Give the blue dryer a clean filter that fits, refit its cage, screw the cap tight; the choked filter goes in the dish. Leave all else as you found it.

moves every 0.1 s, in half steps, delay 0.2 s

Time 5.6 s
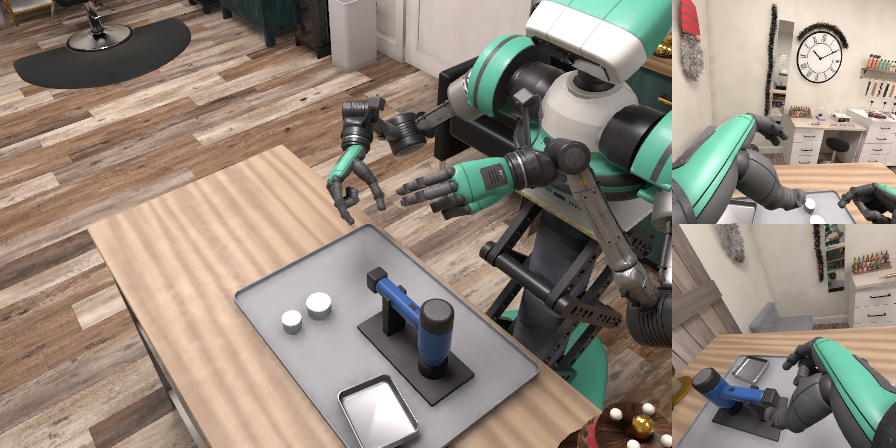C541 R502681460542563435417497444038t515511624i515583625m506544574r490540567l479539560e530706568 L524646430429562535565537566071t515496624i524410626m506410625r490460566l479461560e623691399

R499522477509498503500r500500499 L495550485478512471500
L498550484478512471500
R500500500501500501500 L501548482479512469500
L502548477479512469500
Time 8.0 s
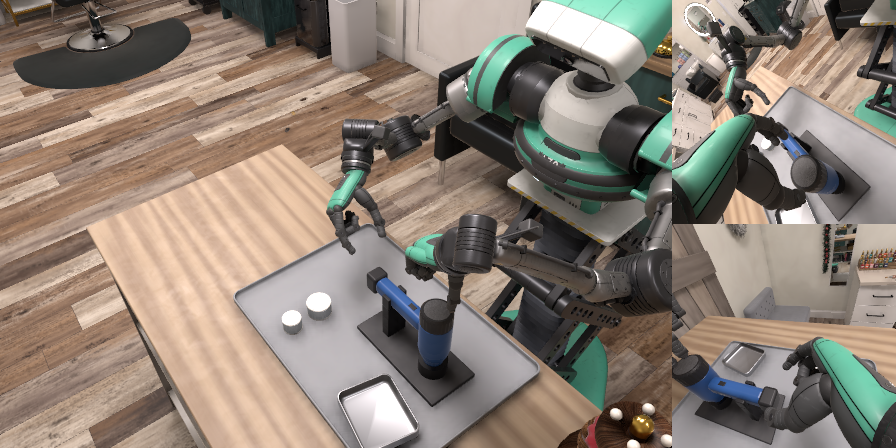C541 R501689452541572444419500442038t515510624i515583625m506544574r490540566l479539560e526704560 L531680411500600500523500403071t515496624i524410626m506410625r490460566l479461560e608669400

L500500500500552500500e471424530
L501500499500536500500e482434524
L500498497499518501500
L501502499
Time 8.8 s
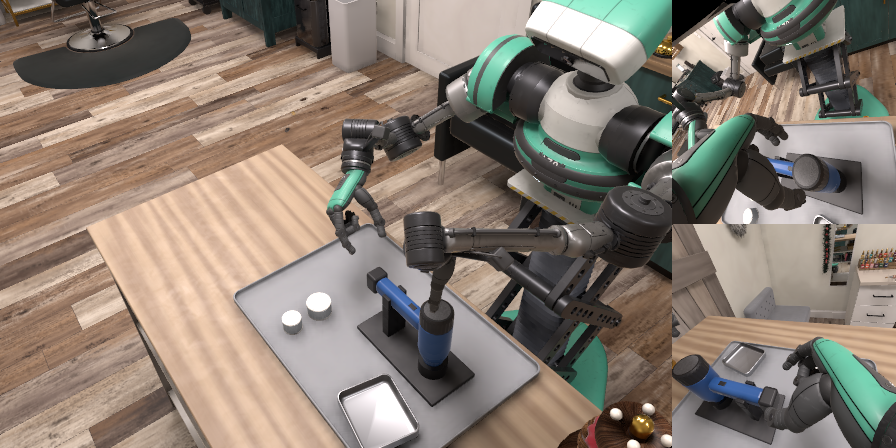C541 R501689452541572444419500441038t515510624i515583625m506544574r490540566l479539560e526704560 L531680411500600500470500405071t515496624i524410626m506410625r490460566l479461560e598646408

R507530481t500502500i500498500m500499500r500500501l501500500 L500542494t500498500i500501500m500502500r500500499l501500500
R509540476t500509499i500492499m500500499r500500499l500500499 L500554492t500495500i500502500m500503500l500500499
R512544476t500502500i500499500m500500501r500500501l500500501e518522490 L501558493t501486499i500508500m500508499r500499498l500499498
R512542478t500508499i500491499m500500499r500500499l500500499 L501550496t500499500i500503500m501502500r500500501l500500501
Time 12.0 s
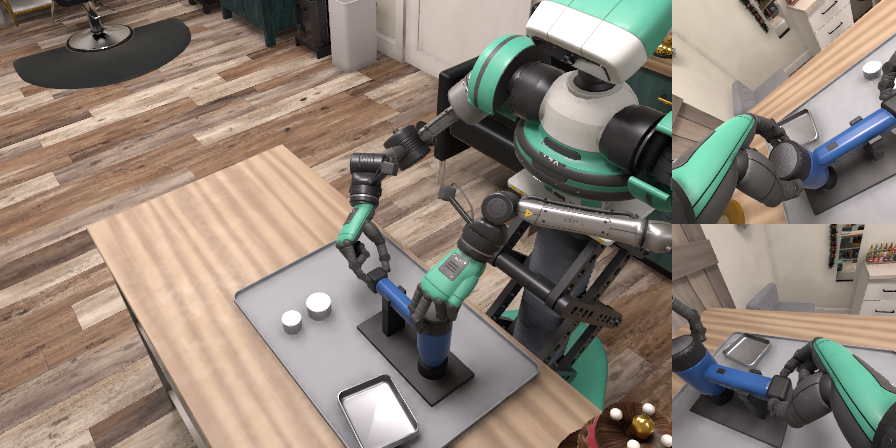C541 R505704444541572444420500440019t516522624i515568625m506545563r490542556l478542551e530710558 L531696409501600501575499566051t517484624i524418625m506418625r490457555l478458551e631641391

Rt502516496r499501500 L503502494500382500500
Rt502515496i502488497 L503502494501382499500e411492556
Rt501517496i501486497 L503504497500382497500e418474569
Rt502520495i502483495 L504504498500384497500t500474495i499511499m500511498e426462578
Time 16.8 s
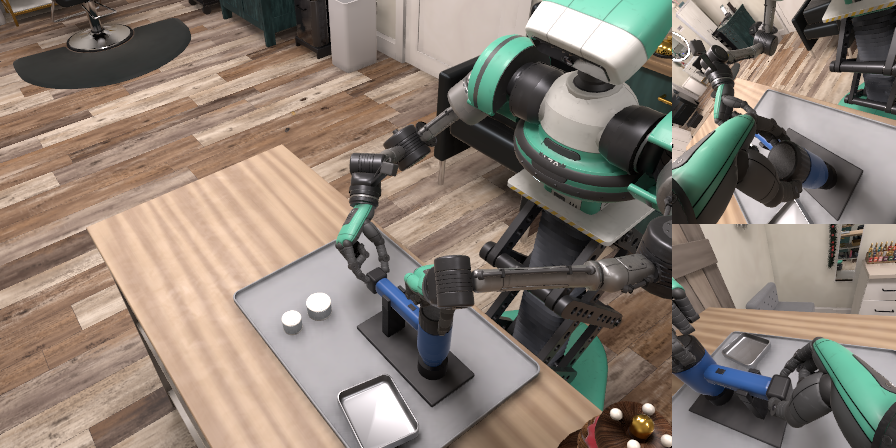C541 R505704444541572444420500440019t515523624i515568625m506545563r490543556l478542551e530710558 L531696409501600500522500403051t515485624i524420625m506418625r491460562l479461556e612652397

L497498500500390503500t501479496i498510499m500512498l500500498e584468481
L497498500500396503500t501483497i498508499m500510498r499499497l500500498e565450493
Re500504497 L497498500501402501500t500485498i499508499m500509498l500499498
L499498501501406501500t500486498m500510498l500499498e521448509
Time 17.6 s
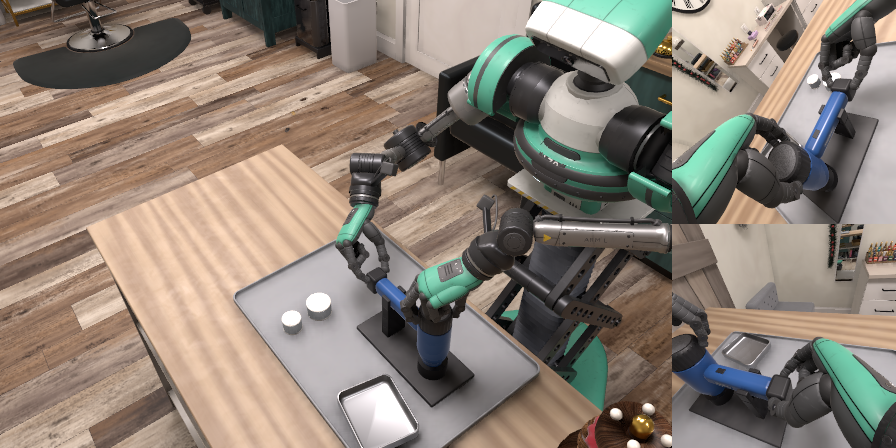C541 R505704444541572444420500440019t515523624i515568625m506545563r490543556l478542551e531710557 L531696409500600500599500512052t515487624i524420625m506419625r490459557l478459552e637637391

L497500497501388499500i499510499
L497500497500382500500e412472540
L499500499500382500500
L501500499500382500500e405488553
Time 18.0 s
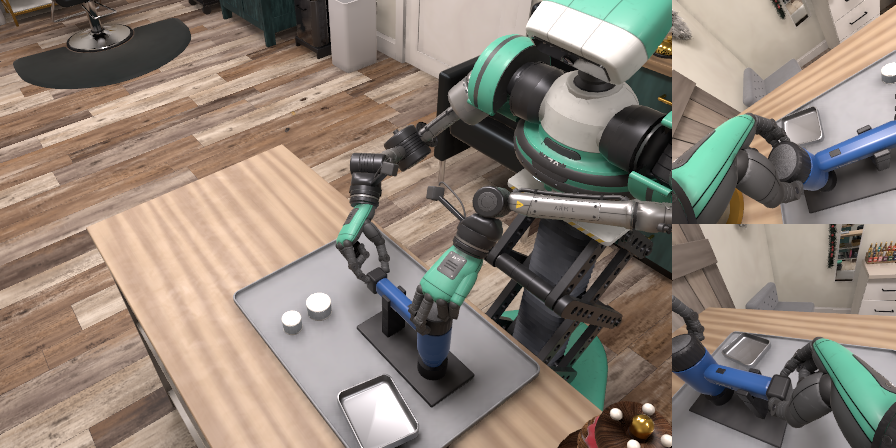C541 R505704444541572444420500441018t515523624i515568625m506545563r490543556l478542551e531710557 L530696409500600501565499576052t516487624i524420625m506419625r490457556l478458551e628633395

L501502499501382499500e408494559
L501502499501382499500t500479497
L501502501501384499500t500482497i499507499m501509498e418520557
L501502501501392499500t500492500i499503500m500504500
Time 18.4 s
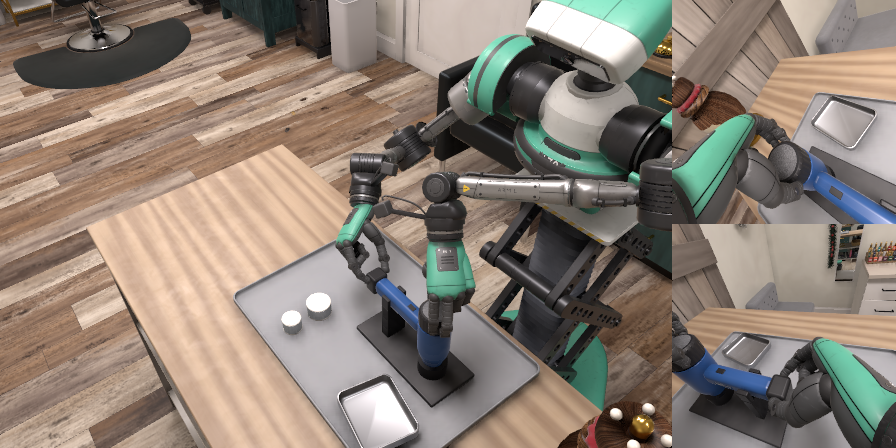C541 R505704444541572444420500441018t515523624i515568625m506545563r490543556l478542551e531710557 L530695409499600500487500599052t516487624i524421625m506420625r490457556l478458551e609629405

L501502501501406499500t501500500i500499500m500499500
L500502500503440500500t501501500i500499500
Lt501501500i500498500m500498500
L500502500501496501500t501502500i500498500m500498500
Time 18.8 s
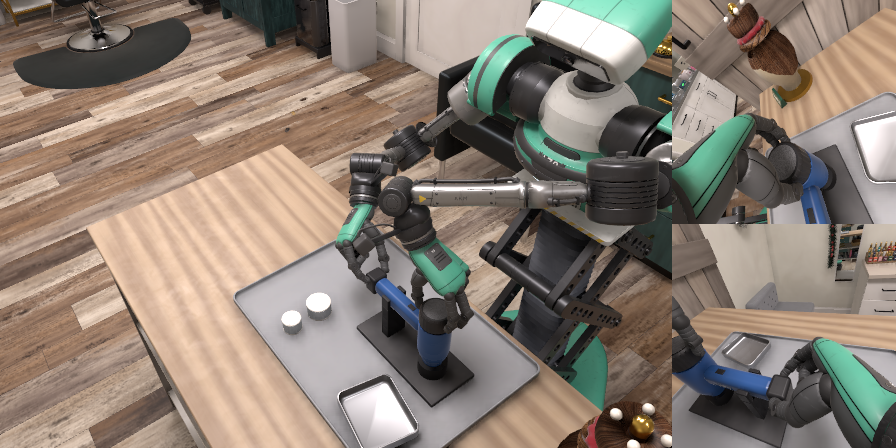C541 R505704444541572444420500441018t515523624i515568625m506545563r490543556l478542551e531710557 L531695409500600499425501566055t515489625i524420625m506418626r490457556l478458551e595635415

Lt501504500i500495500m500496500
L500500500500500500500t500506500i500493500m500493500r500502504l500502504
Lm500495500r500501504l500501503
Lt499503500r500500505l501502506
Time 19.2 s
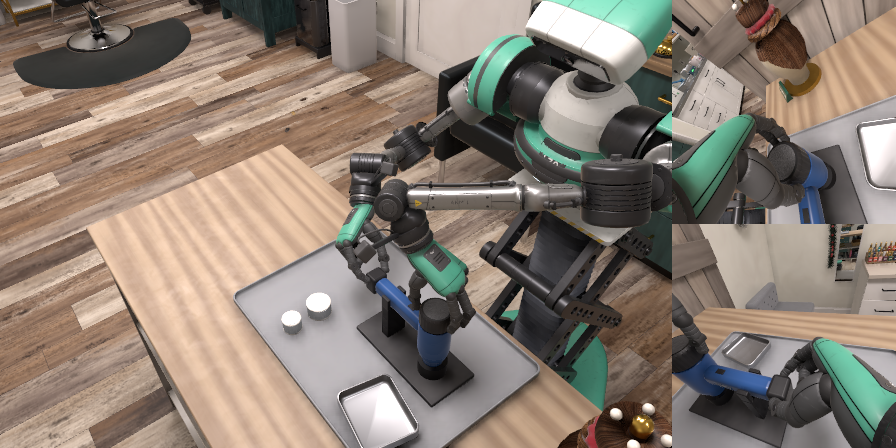C541 R505704444541572444420500441018t515523624i515568625m506545563r490543556l478542551e531710557 L531696409500600500422500562061t516492624i524416625m506415625r490457556l478458551e594637416

L501498501500504500500r500501505
L500498500500530500500r500501505l501501504
L499498499500562500500r500502503e532474478
L500498500500590500500r500500502
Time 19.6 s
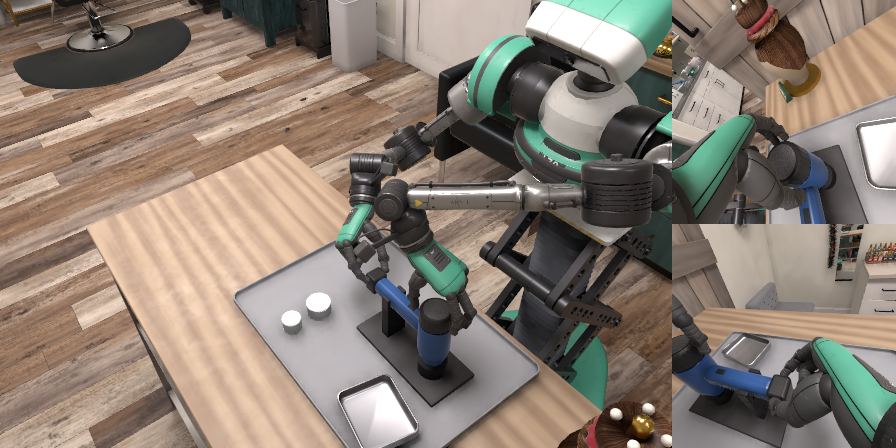C541 R505704444541572444420500441018t515523624i515568625m506545563r490543556l478542551e531710557 L531695409500600500424500564069t515496624i524411625m506411625r490459563l479461557e594636416

L500498500499608501500l500500501e567464456
L500498500499616501500
L500498500500616500500e585482448
L500500503500616500500
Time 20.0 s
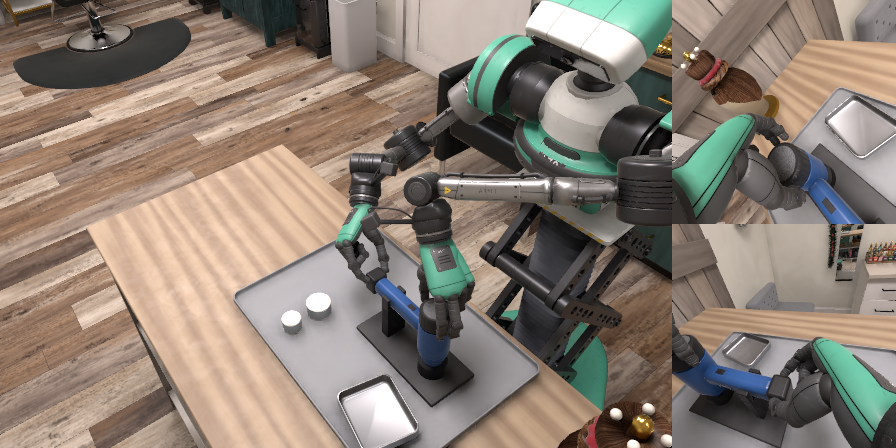C541 R505704444541572444420500440018t515523624i515568625m506545563r490543556l478542551e531710557 L530695408500600500480500598070t515496624i524411625m506411625r490460566l479461559e603631409

L500498503500616500500e592508450
L501498501499616501500
L501498499499616501500e587532458
L501500499501610501500
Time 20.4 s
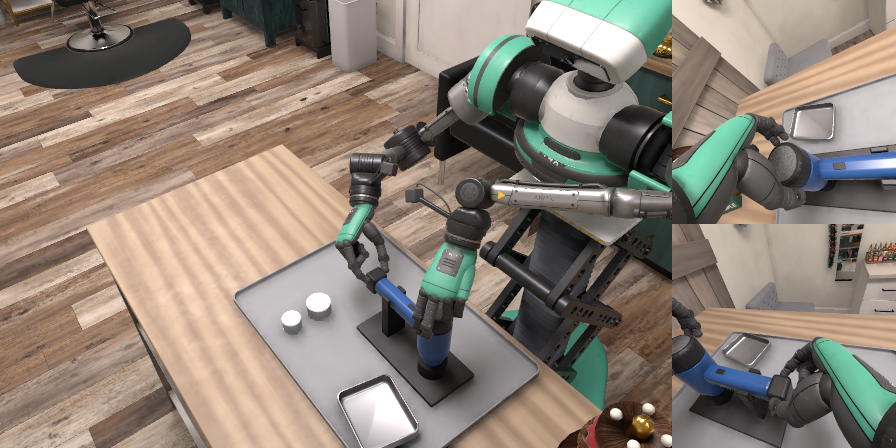C541 R505704444541572444420500441018t515523624i515568625m506545563r490543556l478542551e531710558 L530695409501600500559500581070t515496624i524411625m506411625r490460566l479461560e621629399

L500498500501602501500e553536476
L500500500501596501500
L500500497500592500500
L500500497500590500500
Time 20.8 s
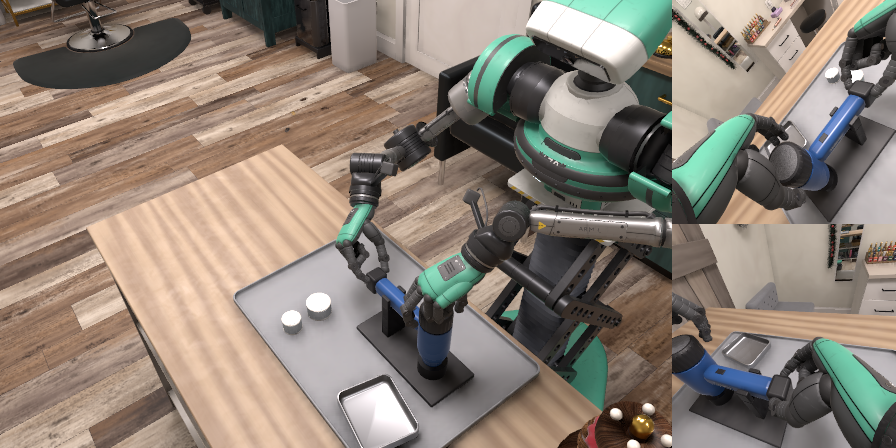C541 R505704444541572444420500441018t514523624i515568625m506545563r490543556l478542551e531710558 L531695409500600499599500517070t515496624i524411625m506411625r490460566l479461560e636636392

L500500497501592501500
L501500499503598500500
L503500500500606500500
L501500501500612500500
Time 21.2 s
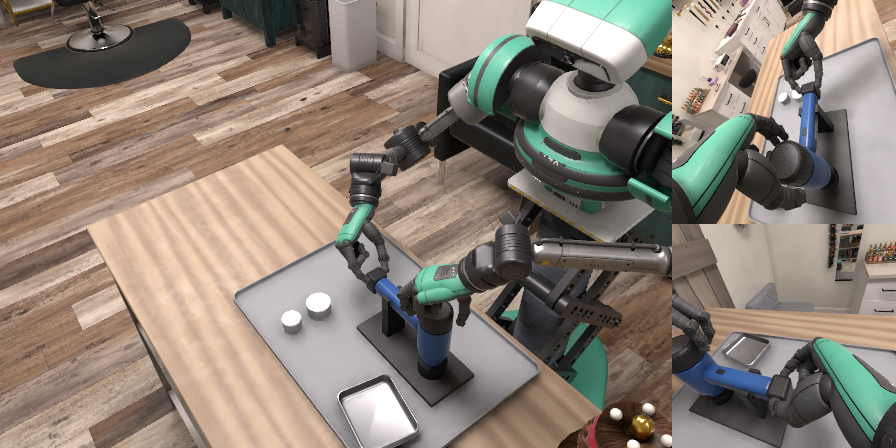C541 R505704444541572444420500441018t514523624i515568625m506545563r490543556l478542551e531710558 L531695409500600500588500453070t515496624i524411625m506411625r490460566l479461560e635645389

L501502501500616500500e398514535
L500502500500618500500
L501500499497610500500
L503502500497596500500i499501500
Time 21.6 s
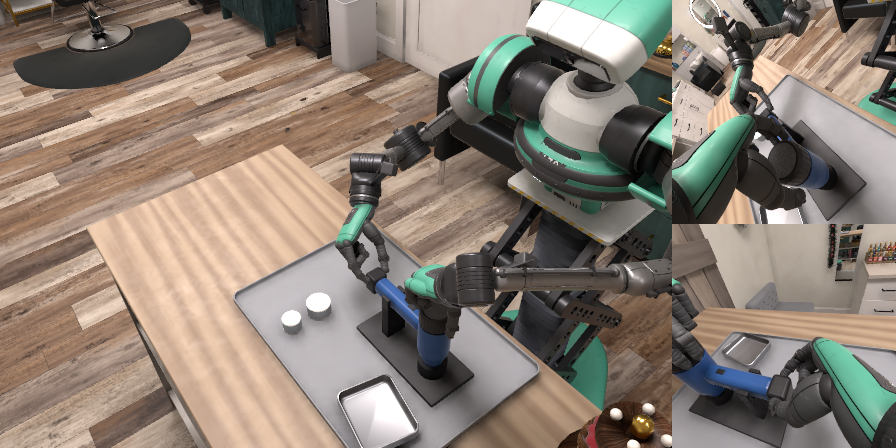C541 R505704444541572444420500441018t514523624i515568625m506545563r490543556l478542551e531710558 L531695409500600501528501404070t515496624i524411625m506411625r490460566l479461560e620652393

L503500500499568499500t500494500i499506500m500506500
L503500500497534497500t500488500i500512500m500512500
L501500499i500510500
Lt500495500i500502500m500502500
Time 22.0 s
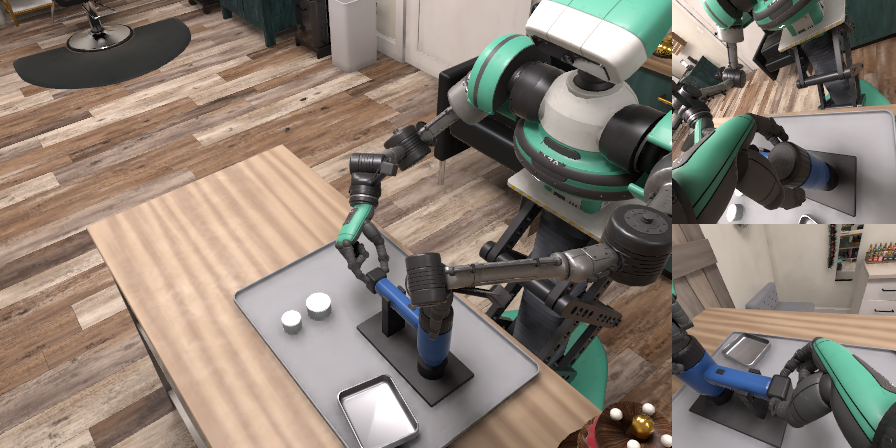C541 R505704444541572444420500441018t514523624i515568625m506545563r490543556l478542551e531710558 L531695409499600502470501405064t515493625i523415625m506414626r490460566l479461560e601653404

L500500500499480499500t501484498i499505499m500507498r500500498l500499498
L499500499500446500500t502471494i499512498m500513496r500500497l501500497e550498459
L499498499500414500500t503466492i499516497m500517495l501500497
L500498500500394500500r500500497l501499497e606492438
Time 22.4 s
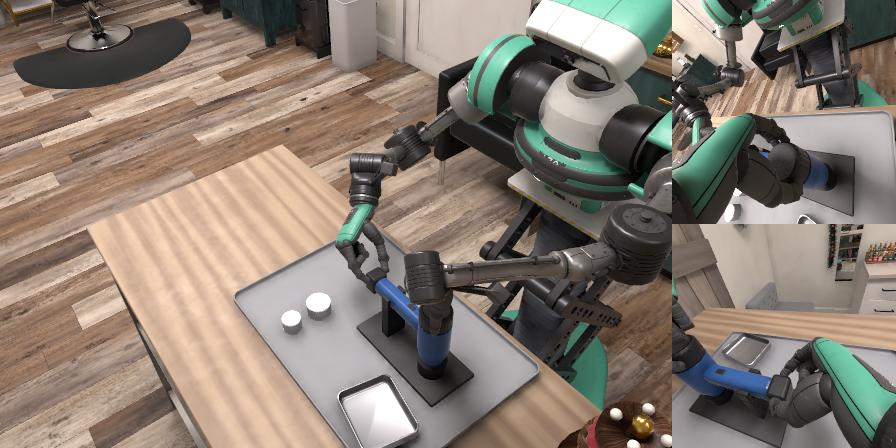C541 R505704444541572444420500441018t515523624i515568625m506545563r490543556l478542551e531710558 L531696409500600500478500403053t515487624i524420625m506418625r490460565l478461559e601653405

L499496501500386500500t502467492i498518497m500520495r500500497l501500498
L497496500501382501500t502470493i498517498m500518496l500500498
L497498500500386503500t501473494i498515498m500516497r500500497l500500498e595476472
Rt499519495 L497498500500392503500t501477495i498512498m500514497l500500498e577460485
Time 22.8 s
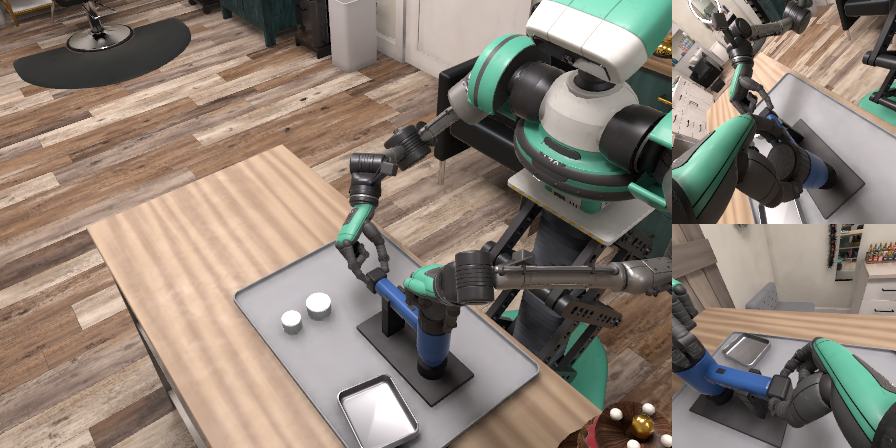C541 R505704444541572444420500441018t515523624i515568625m506545563r490543556l478542551e531710558 L531696409501600499549499413051t516486624i524421625m506419625r490460561l479460555e620651393

Re500502500 L497498500501398501500t500481497i499510499m500512498r500499497l500499498e558446497
L499498499501402501500t500482497m500511498l500499498
L499498499500406503500t500483498i499509499
L499498499501408501500t500484498r499499499l500499499e499448516
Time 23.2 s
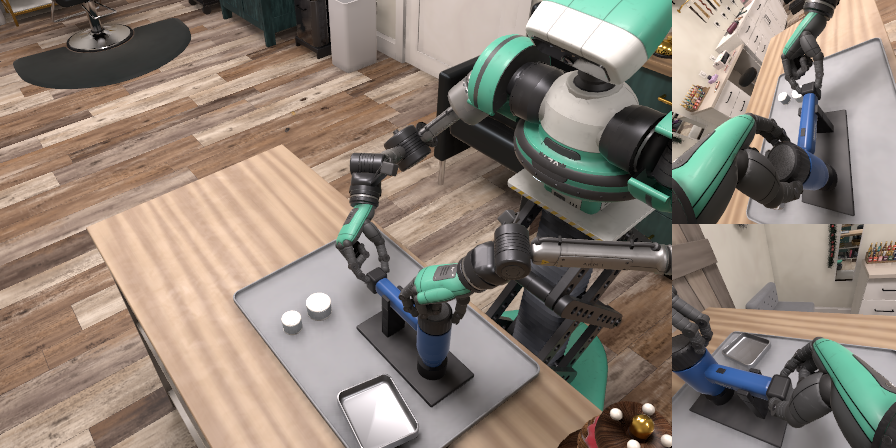C541 R505704444541572444420500441018t515523624i515568625m506545563r490543556l478542551e531710557 L531696409501600500596499471052t516486624i524421625m507418625r490459558l479460553e635644390

L499498499500408500500t500482498i498510499l500499499e478442523
L499500499500404500500t501479497i498511499m499512498
L499500499500394500500t500478496m499513497r500499499e440454534
L499500499500386500500t500477496
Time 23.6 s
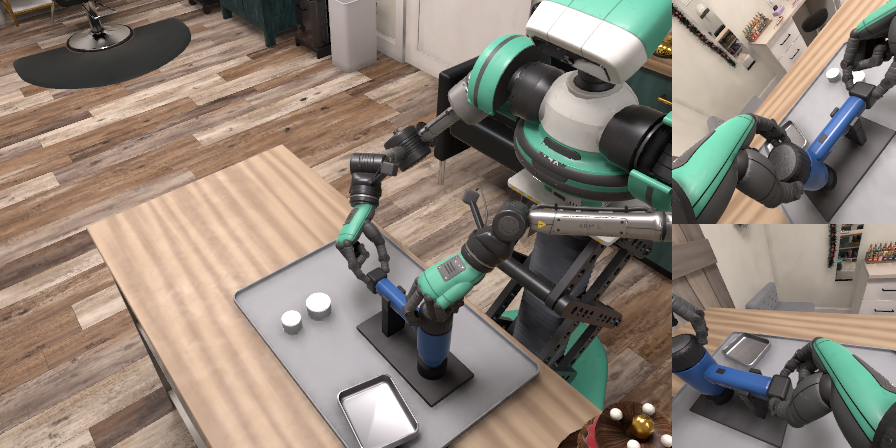C541 R505704444541572444420500441018t515523624i515568625m506545563r490543556l478542551e531710557 L531695409501600500594499535052t516487625i524421625m507419626r490458557l478458551e635633393

L499500499500382500500t500478496m500512497r500499499e411468550
L499500499500382500500
L501500499501382499500e407494558
L503502500501382499500
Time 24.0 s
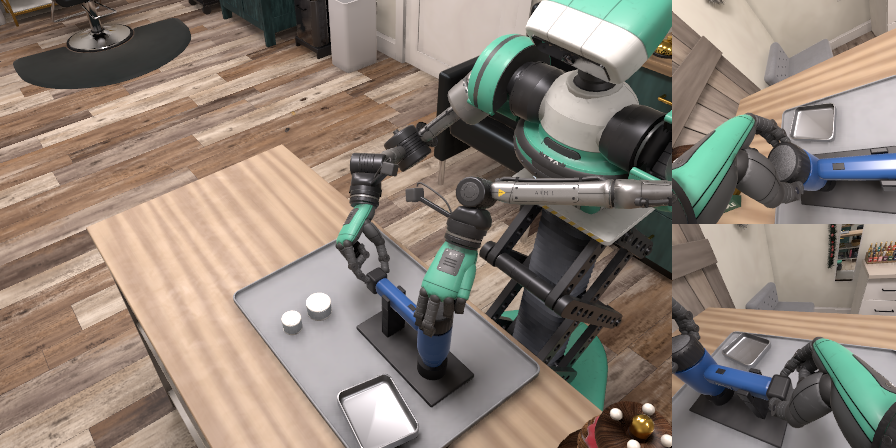C541 R505704444541572444420500441018t514523624i515568625m506545563r490543556l478542551e531710557 L530695409500600500540500592052t516487624i524422626m506420625r490457556l478458551e621625401

L501502501501382499500i499509499m500510498
L501502501501388499500e423534549
L501502501501400499500
L500500503501420499500
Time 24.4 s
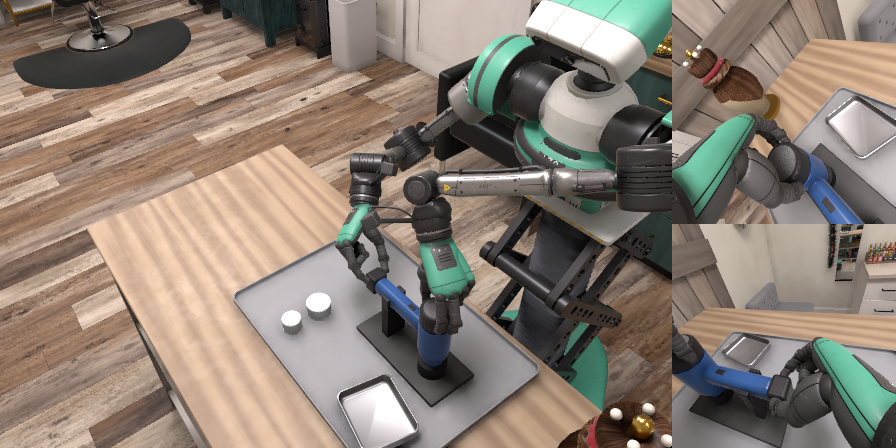C541 R505704444541572444420500441018t514523624i515568625m506545563r490543556l478542551e531710557 L530695409500600500458500591052t516487624i524422626m506420625r490457556l478458551e603627412

L500500503501454499500
L501498501t500479497
L501494501
L500492500
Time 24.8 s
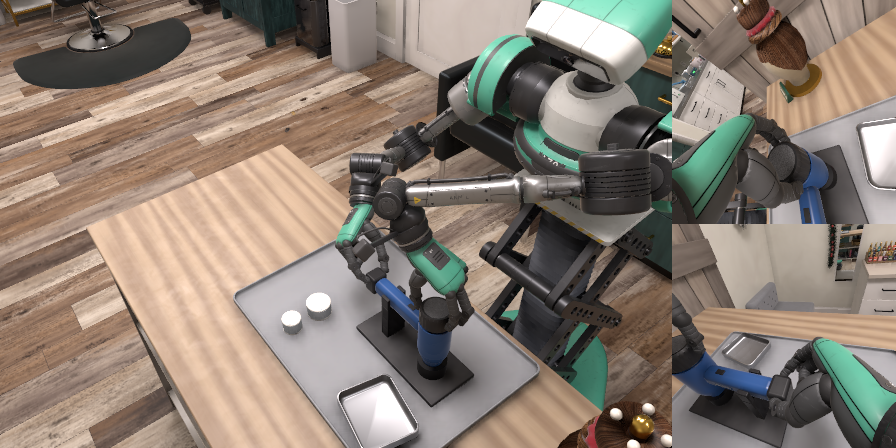C541 R505704444541572444420500441018t514523624i515568625m506545563r490543556l478542551e531710557 L531695409501600500421501562052t516487624i524421626m506419625r490457556l478458551e593633418

L499492501
hold
hold
hold
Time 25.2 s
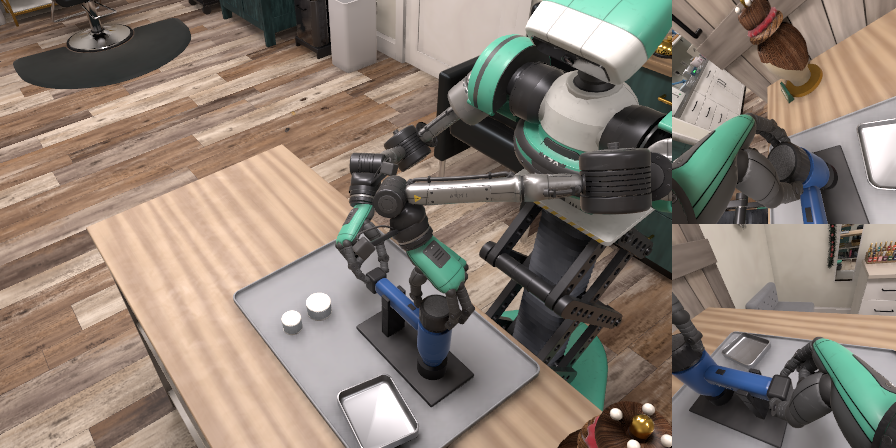C541 R505704444541572444420500441018t514523624i515568625m506545563r490543556l478542551e531710557 L531694409500600500422500562052t516487624i524421626m506419625r490457556l478458551e593633418

R500500500500498500500t500512497i502489497 L500492497
Rt500503500i500497500 L500484497
R500500500500498500500t500499500i500501500 L501470499500500503500
R500498500 L504460498502500504500
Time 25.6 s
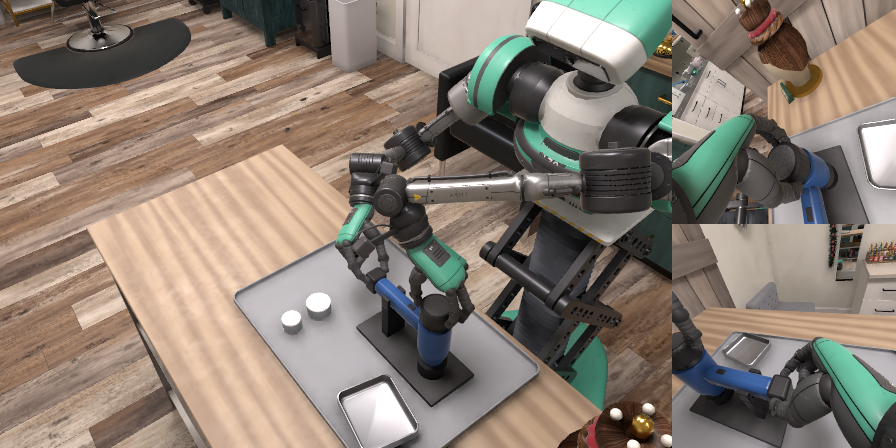C541 R505704444542572444420500440019t514523624i515569625m506545563r490543556l478542551e531710557 L530693409500600500422500562052t515487624i524421626m506419625r490457556l478458551e593633419

R500492503500500500500t500499500i500501500 L515456495506500511500e535468481
R499484504500502500500t500499500i500501500 L528458494510502521500e561450467
R499464504500504500500t500494500i500506500m500500502r500499501l500499501 L545466490513504529500e588446451
R503448500501504501500t500497500i500503500m500499504r500499502 L556476490516504532500e605460442
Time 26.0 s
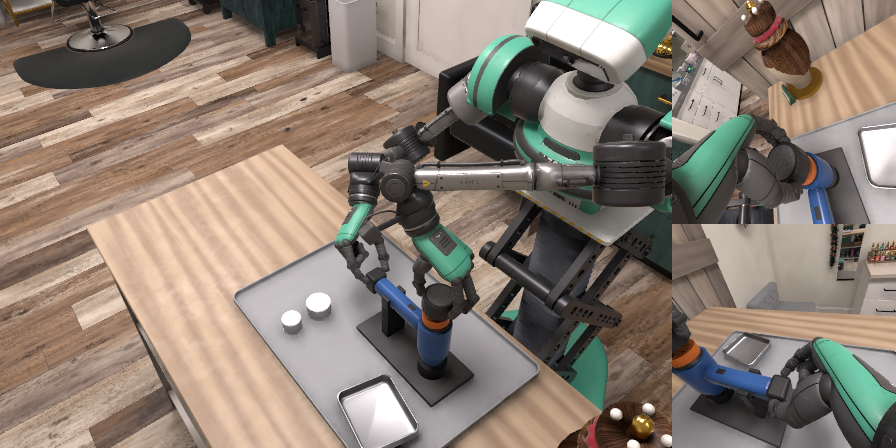C541 R505704444542572444420500440022t514521624i514571625m506545563r490543556l478542551e530710557 L532685408495600503422494562052t515487624i524421626m506419625r490457556l478458551e597629417

R518438481501504501500t500493500i500507500m500500506r501497504l501498505 L563486489518504534500
R534436458503506503500t501490500i501511500m500500506r500498506l501499504 L563490489518504534500
R549442439503508503500t501489500i501513500m500500506r500500504 L563496489518504534500
R558452431503510503500t501492500m500499505r500500503l500500502 L562500490518504534500
